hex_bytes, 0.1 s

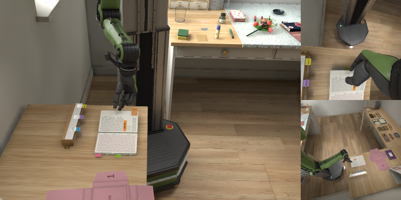R -107 768 983, -35 68 -65, 38 73 57, 12, tips 15 28 125, 15 66 126, 6 44 74, -10 40 66. Base. Camera 827, 2 60 80, 100 -3 0

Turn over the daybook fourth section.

7DE7837D48147FF7EAE01800800800800800800800800800800800800800800800
